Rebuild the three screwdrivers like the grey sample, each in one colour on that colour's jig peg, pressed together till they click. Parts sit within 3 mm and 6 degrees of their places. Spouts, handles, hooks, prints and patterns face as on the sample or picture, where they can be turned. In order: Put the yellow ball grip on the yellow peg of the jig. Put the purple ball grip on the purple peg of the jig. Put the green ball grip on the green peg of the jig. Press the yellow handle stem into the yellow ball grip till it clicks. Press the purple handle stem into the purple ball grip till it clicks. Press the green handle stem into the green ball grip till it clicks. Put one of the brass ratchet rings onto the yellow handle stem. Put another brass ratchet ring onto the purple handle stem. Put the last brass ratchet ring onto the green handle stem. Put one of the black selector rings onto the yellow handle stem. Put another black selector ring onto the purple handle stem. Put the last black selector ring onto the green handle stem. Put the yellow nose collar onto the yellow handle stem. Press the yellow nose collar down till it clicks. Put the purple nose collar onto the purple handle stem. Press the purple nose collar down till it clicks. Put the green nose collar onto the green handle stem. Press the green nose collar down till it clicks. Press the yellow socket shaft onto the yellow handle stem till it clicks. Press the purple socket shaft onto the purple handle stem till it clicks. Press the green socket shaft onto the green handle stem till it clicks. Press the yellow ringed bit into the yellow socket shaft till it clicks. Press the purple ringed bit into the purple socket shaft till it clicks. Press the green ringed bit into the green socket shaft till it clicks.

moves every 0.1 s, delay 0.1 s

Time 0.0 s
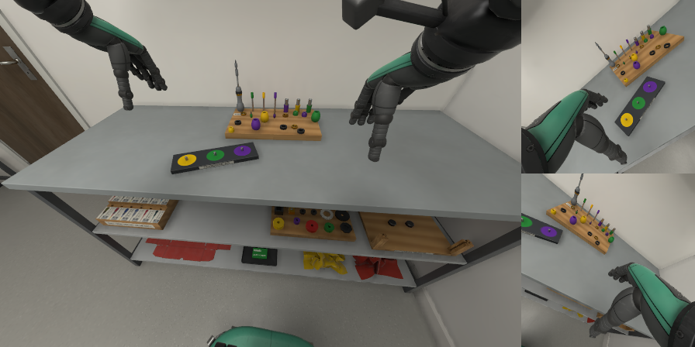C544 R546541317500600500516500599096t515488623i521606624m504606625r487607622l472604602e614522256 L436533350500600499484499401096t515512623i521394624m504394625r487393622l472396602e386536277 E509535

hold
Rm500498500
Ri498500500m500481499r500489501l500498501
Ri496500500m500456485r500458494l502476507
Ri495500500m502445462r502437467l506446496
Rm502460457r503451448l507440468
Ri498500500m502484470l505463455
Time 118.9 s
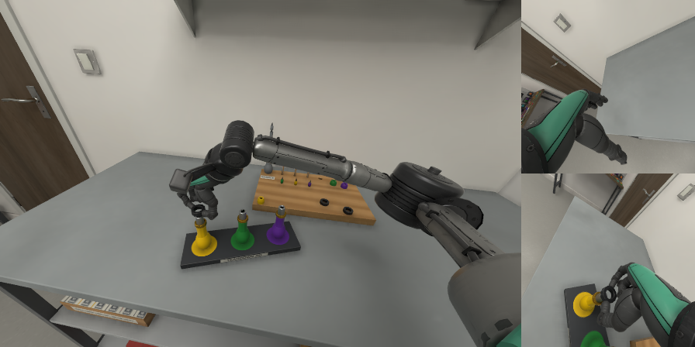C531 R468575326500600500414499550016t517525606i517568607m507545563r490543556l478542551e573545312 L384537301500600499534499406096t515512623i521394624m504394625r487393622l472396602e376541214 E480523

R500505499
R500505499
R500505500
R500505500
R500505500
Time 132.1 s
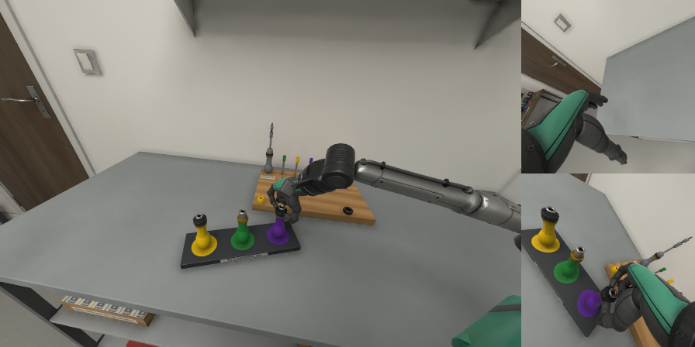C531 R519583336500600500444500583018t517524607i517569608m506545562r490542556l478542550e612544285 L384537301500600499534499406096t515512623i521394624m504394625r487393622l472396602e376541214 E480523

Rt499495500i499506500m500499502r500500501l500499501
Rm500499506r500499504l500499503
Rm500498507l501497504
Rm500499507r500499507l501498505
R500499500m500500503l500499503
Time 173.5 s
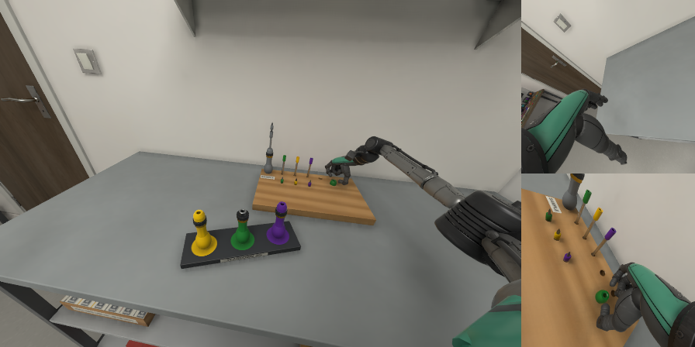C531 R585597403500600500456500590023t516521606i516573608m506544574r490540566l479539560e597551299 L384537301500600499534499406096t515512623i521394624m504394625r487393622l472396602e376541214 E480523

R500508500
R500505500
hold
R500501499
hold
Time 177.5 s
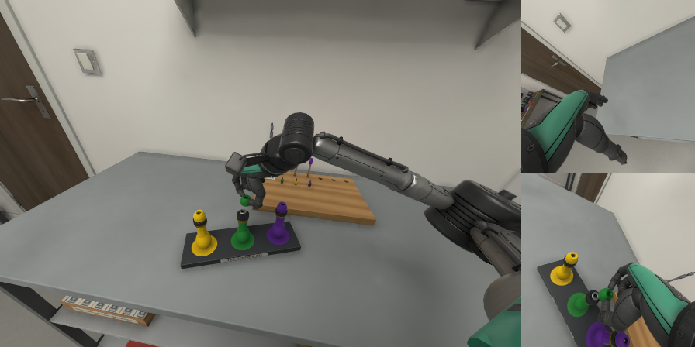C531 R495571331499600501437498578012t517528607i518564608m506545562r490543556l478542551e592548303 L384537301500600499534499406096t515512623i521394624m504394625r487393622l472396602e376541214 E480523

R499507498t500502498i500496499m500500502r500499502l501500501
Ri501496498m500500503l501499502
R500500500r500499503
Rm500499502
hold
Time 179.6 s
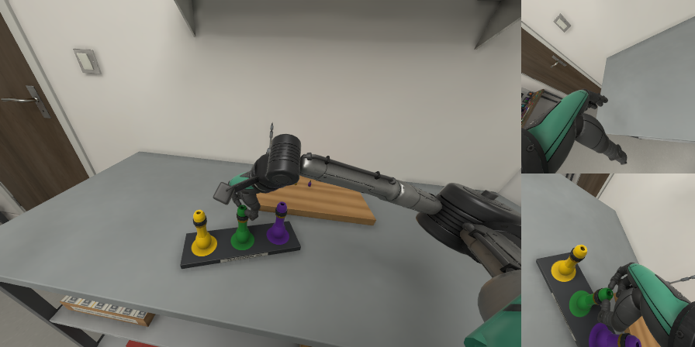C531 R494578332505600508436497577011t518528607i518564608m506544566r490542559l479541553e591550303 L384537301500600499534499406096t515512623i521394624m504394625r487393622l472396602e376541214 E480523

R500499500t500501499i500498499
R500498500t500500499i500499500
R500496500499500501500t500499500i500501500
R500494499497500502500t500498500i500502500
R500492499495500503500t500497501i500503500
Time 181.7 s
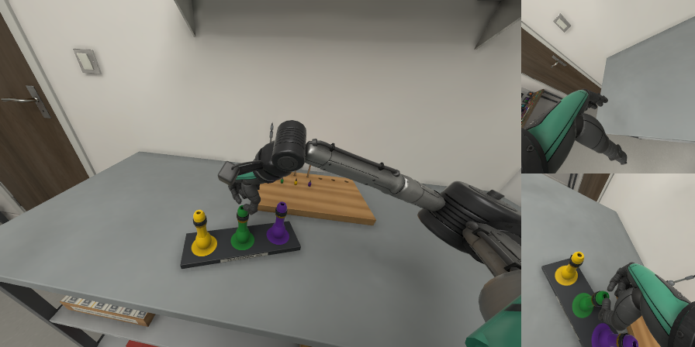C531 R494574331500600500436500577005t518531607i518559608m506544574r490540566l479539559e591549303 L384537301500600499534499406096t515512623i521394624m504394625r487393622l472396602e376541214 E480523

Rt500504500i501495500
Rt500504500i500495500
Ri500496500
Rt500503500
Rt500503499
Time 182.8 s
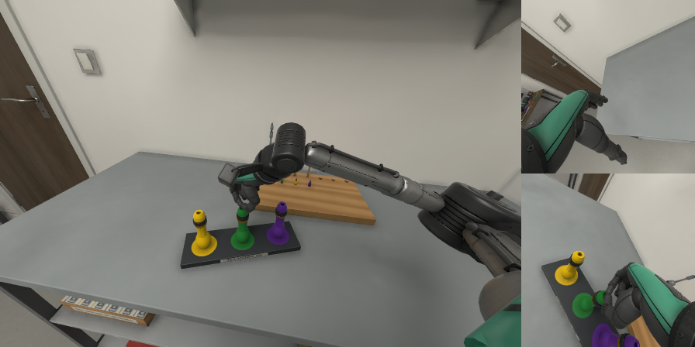C531 R494575331500600500436500577000t518540606i519551608m506544573r490540566l479539559e591550303 L384537301500600499534499406096t515512623i521394624m504394625r487393622l472396602e376541214 E480523

R501505499t500504498i500495498m500500497r500500497l500500498
R501507499t501510494i502490494m500500497r500500497l500501498
R501508500t502516490i503486490m500500497r500500497l501501498
R501510500i503486491m500500497r500500497l501501498
R501512500m500500497r500500497l500501498
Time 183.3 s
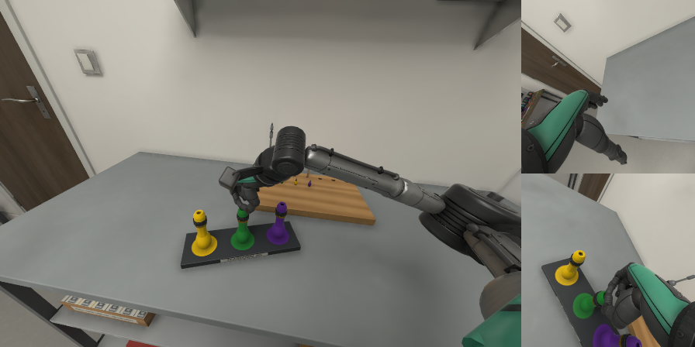C531 R493576331499600501436499577000t518540605i519550606m507544569r490540561l479540555e592550303 L384537301500600499534499406096t515512623i521394624m504394625r487393622l472396602e376541214 E480523

R501513500m500500497l500500498
R501515500m500500497r500501498l500500498
Rl500501498
Rm500501498r500501498
Rr499501499l500501499
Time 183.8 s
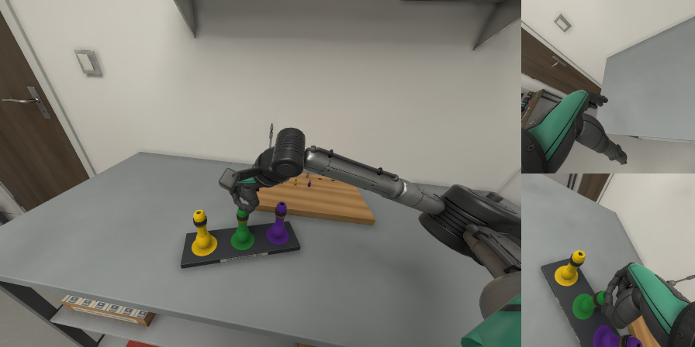C531 R493576332499600502436498577000t518540605i520550606m507544564r490541558l478541552e591551303 L384537301500600499534499406096t515512623i521394624m504394625r487393622l472396602e376541214 E480523

hold
R502514500t502515492i503486492
R502508500t502510495i502492495m500500502r500500501l501499501
R501503500t501500500i500503500m500499507r500499504l500499503
R501502500t500492502i498510501m500499506r500499508l501497506
R501501500t500491503i498510502m499499508r500499507l501498506
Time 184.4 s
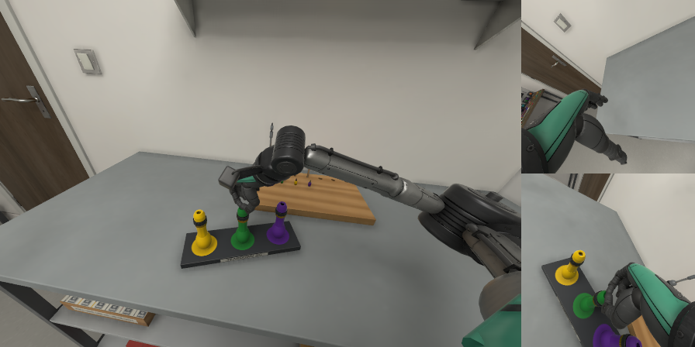C531 R494575331500600500436500577000t518541605i519552605m507544568r490541559l478541554e591550303 L384537301500600499534499406096t515512623i521394624m504394625r487393622l472396602e376541214 E480523

R501499499499500499500i499509503
R501497498t500494502i499504501r500500502l500500502
R501495499499500499500t500495501i500501500
R501494499t500497500r500500501l500500501
Rt500501500
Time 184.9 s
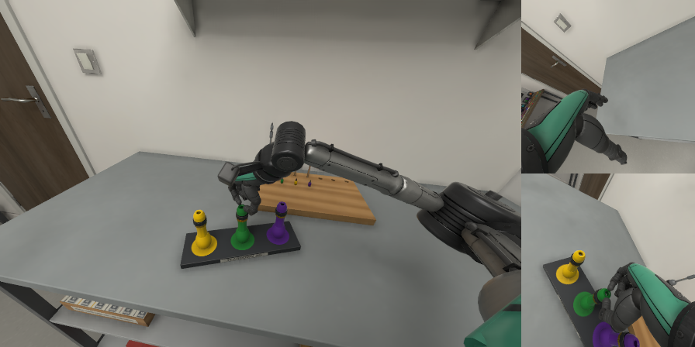C531 R494574331501600499436502577007t518531607i518562608m506543574r490540566l478539559e591550303 L384537301500600499534499406096t515512623i521394624m504394625r487393622l472396602e376541214 E480523

hold
hold
hold
hold
hold
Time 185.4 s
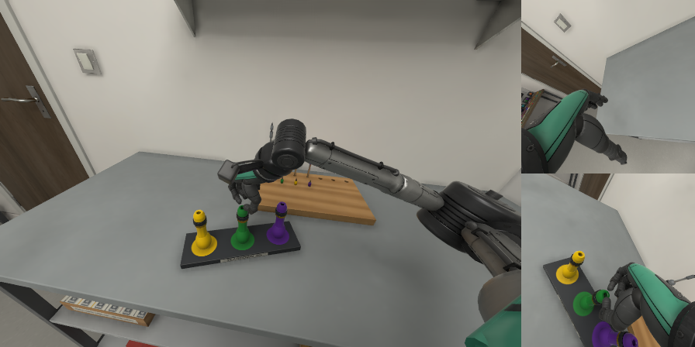C531 R494573330501600499436502577006t518532607i518562608m506543574r490540566l478539560e591549303 L384537301500600499534499406096t515512623i521394624m504394625r487393622l472396602e376541214 E480523

Rt500505499i500495500
R500500500
Ri501495500
Ri501495500
Rt500501500i501495500
Ri500495500
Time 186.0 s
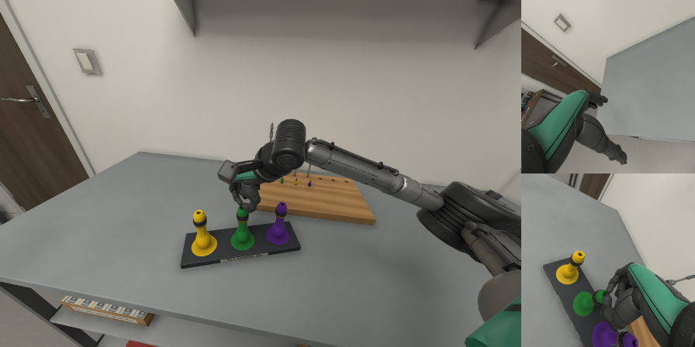C531 R494574330501600499436502577000t518537606i519555608m506543574r490540566l478539560e591549303 L384537301500600499534499406096t515512623i521394624m504394625r487393622l472396602e376541214 E480523

Rt500502500
Rt500503500
R500501500t500504500
R500503500t500504500m500501501
R500504500t500501499i501497498
R501504500t500501499i501496498m500501498r500500498l500500498
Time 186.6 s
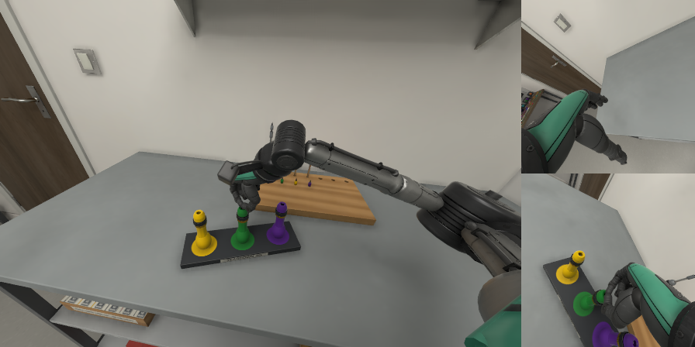C531 R494574331501600499436502577000t518541607i519553609m506543574r490540566l478539560e591550303 L384537301500600499534499406096t515512623i521394624m504394625r487393622l472396602e376541214 E480523

R501505500m500500497r500500497l501500497
R500506499m500500497r500500497
R500507499m500500497r500500497l501501498
R500509500t501508496i501493497r500501498
R501510500t502514492i502488493m500500497r500501498l500501498
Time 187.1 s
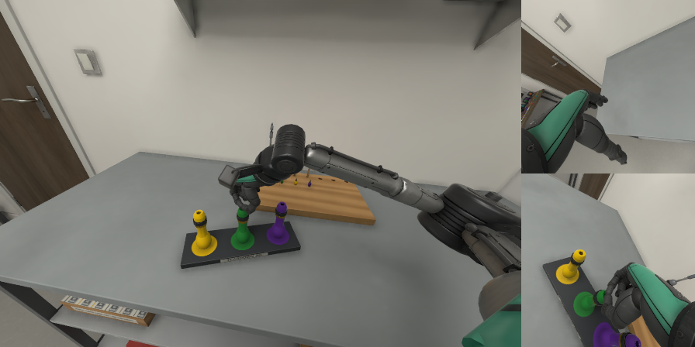C531 R494575331501600500436501577000t517539606i520550607m506544570r490540563l479539557e591550303 L384537301500600499534499406096t515512623i521394624m504394625r487393622l472396602e376541214 E480523

R501512499t503516491i503486491m500500497r500500497l500500498
R502514499m500500497r500500497l500500498
R502516499m500500497l500501498e503501498
R502517500m500500497r500501498l500501498
R502519500r500501498l500501498
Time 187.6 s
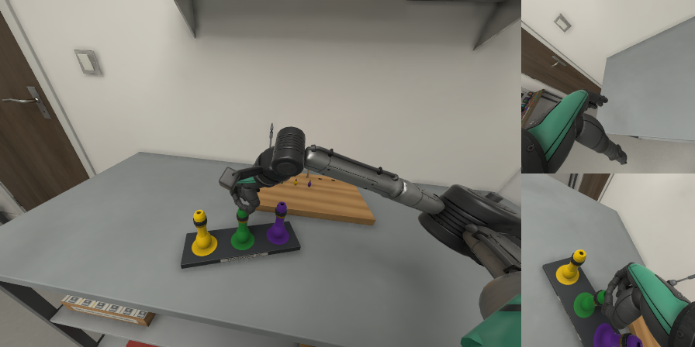C531 R494576331499600500436499577000t517540605i520550606m506544565r490541559l478541553e592550303 L384537301500600499534499406096t515512623i521394624m504394625r487393622l472396602e376541214 E480523

Rm500501498
Rr500501498l500501499
Ri503486492
R502519500r499501499
hold
R503514499t502513494i502489494m500500501r500501501
R503505499t501503499i500499499m500500502r500500503l501498502
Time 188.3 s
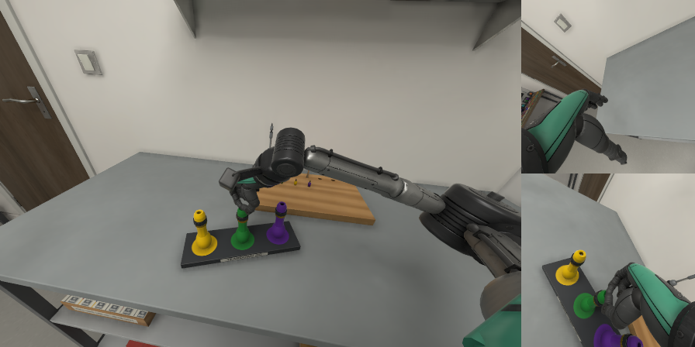C531 R493576332499600501436499577000t517540604i520551605m506545563r490542556l478542551e592550303 L384537301500600499534499406096t515512623i521394624m504394625r487393622l472396602e376541214 E480523

R502499500498500498500t500492501i498511501m500500506r500498508l501498506
R501495501t500488503i498515502m500499506r500498505l501498507
R502491502t500488503i498516502
R504491505500501500500i499508501m500500502r500500502l500499503
R508493513500502500500t500497499i500502500m500500505
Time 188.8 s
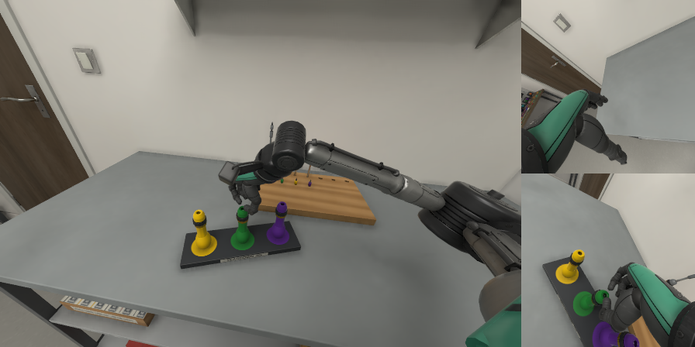C531 R494574331501600498436502577009t517530607i518565607m506544569r490541563l479540558e591549303 L384537301500600499534499406096t515512623i521394624m504394625r487393622l472396602e376541213 E480523

R514496524500503500500t500499499i500499500r500500502
R519497533500505500500r500500502
R524498540500507500500
R527499544500508500500
R528499546500510500500
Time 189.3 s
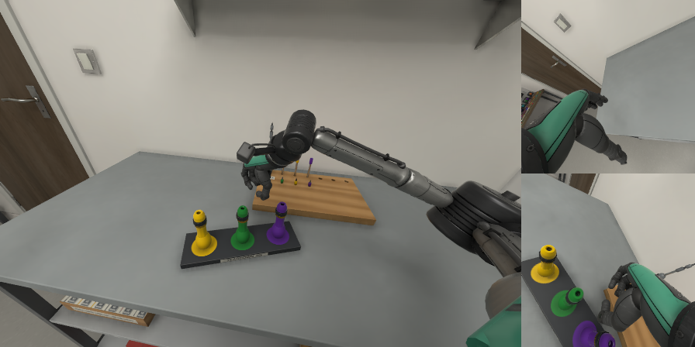C531 R502572344501600498442502582013t518527606i517567607m506544574r490541566l478539560e594548301 L384537301500600499534499406096t515512623i521394624m504394625r487393622l472396602e376541214 E480523

R528500547501511500500e502496499
R528500548501511500500
R529500548501512500500
R529501548501512500500
R528501548501512500500
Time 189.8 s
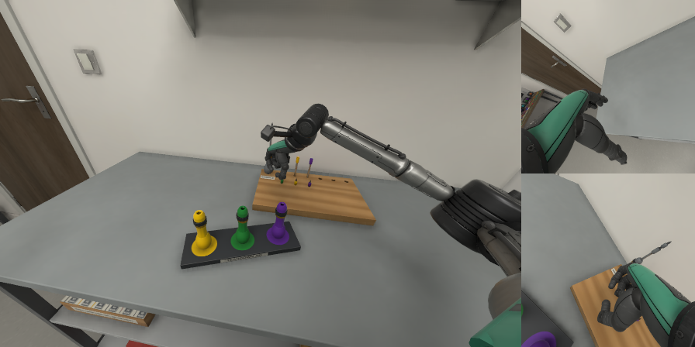C531 R518572370500600498459502591013t518527606i517567607m506544574r490541566l478539560e594547301 L384537301500600499534499406096t515512623i521394624m504394625r487393622l472396602e376541214 E480523

R528502547501512499500
R528502547501511499500
R528503548501511500500
R528503548501510500500
R527504547501509500500
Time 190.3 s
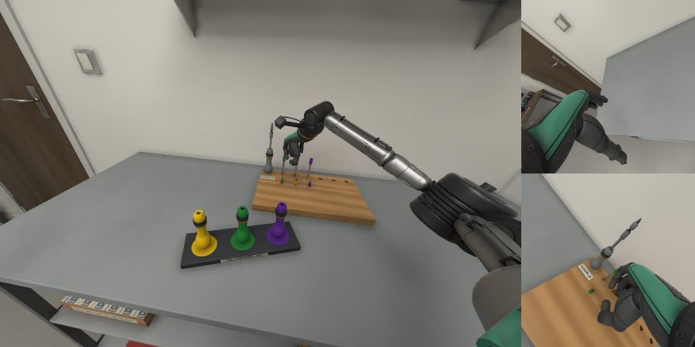C531 R533573395500600498479502598013t518527606i517567607m506544574r490541566l478539560e586547306 L384537301500600499534499406096t515512623i521394624m504394625r487393622l472396602e376541214 E480523

R525505543501507499500
R521508537501505499500
R515509526502503499500
R508509515
R503506507
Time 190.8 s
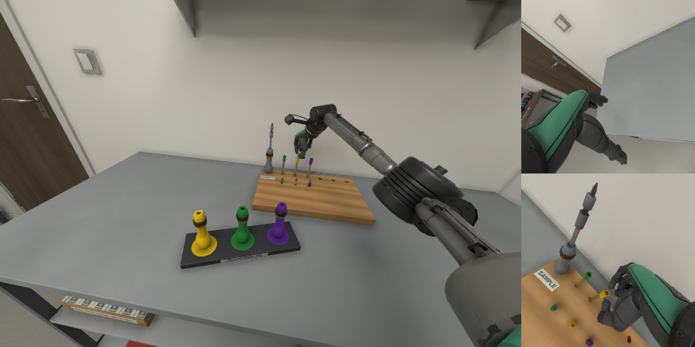C531 R546577415500600497490503599013t518527606i517567607m506544574r490541566l478539560e570543312 L384537301500600499534499406096t515512623i521394624m504394625r487393622l472396602e376541213 E480523

hold
hold
hold
R500500500
hold
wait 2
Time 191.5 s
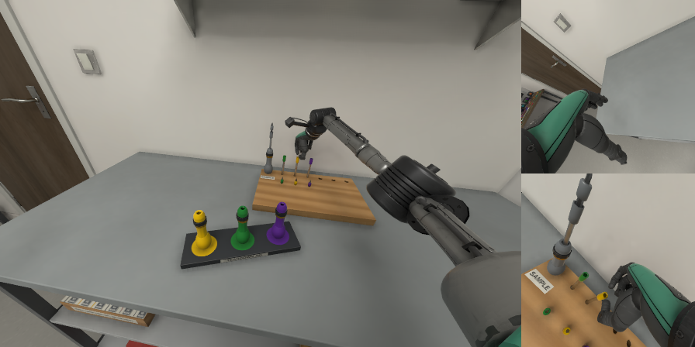C531 R546578417500600499490501600013t518527606i517567607m506544574r490541566l478539560e569543313 L384537301500600499534499406096t515512623i521394624m504394625r487393622l472396602e376541214 E480523

R499502500
R499504500
R499507500
R500508499
R500507499
R500505500
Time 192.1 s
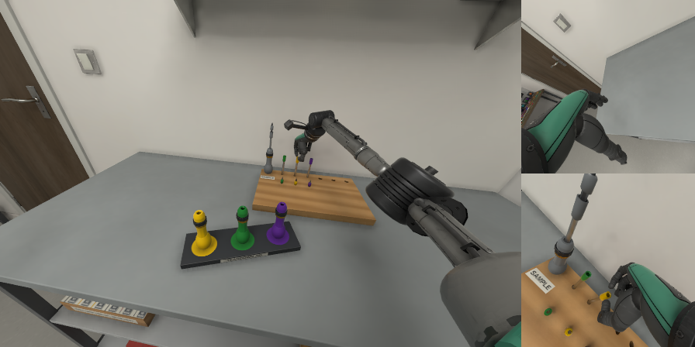C531 R546581417500600499490501600013t518527606i517567607m506544574r490541566l478539560e569544313 L384537301500600499534499406096t515512623i521394624m504394625r487393622l472396602e376541214 E480523

hold
hold
hold
R501500499t500505500i500495500
hold
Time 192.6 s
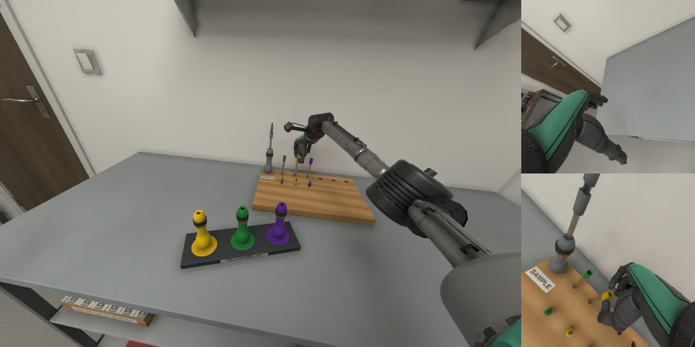C531 R546582417500600499490501600013t518528606i517567607m506544574r490541566l478539560e569545313 L384537301500600499534499406096t515512623i521394624m504394625r487393622l472396602e376541214 E480523

R501501500i501495500
Ri501495500
Rt500501500i501495500
Rt500502500i500495500
Rt500499500i499500500
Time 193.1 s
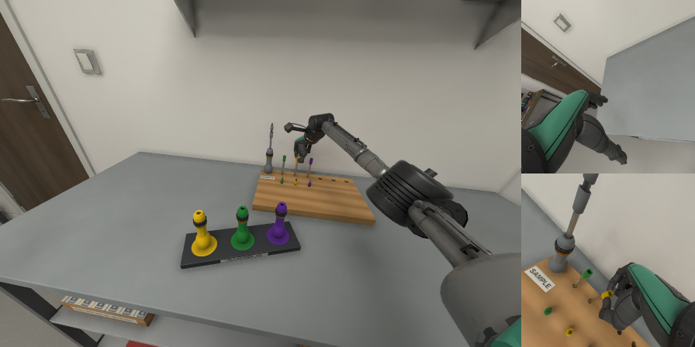C531 R546583417500600499490501600004t517532607i519559608m506544574r490541566l478539560e569545313 L384537301500600499534499406096t515512623i521394624m504394625r487393622l472396602e376541214 E480523

R500499499t500502498i500498498m500500499r500500499
R500495500t501505497i501495497m500500497r500500497l501500497
R500491500t501507496i501493496
R499484499t501506497i501494497m500500497r500500497
R498480497t500507498i501492497m500500497r500500497l501501497
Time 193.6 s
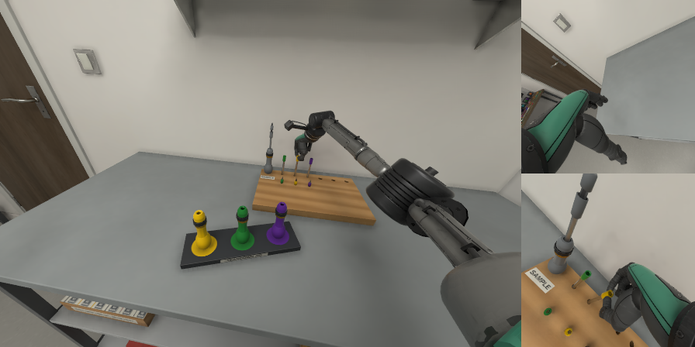C531 R546580417500600499490501600002t518534605i518558607m506544571r490540563l479539557e569544313 L384537301500600499534499406096t515512623i521394624m504394625r487393622l472396602e376541213 E480523

R492480490500498500500m500500497e511493498
R485482481500496500500m500500497r500500497l500501498
R477484471500494500500t501507497m500500497r500501497l500500498
R471484465500491501500
R467484461500489501500i502492495m500500497r500501498l500501498
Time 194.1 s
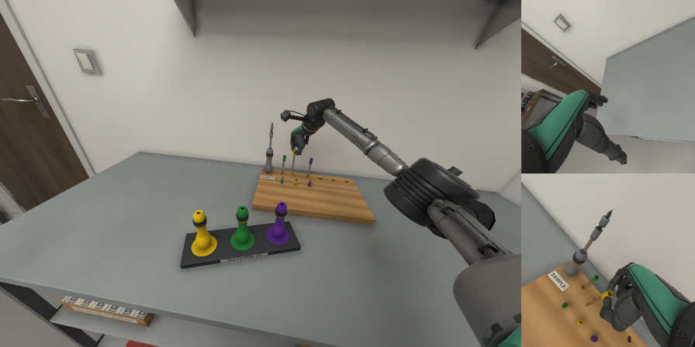C531 R536570406500600500482500598002t517534606i518557608m506544566r490541558l479540553e579543310 L384537301500600499534499406096t515512623i521394624m504394625r487393622l472396602e376541214 E480523

R465484459499488501500
R465485458499487500500
R465485457500486500500m500501498r500501498l500501499e511498495
R465486457500485501500
R464486458500484501500
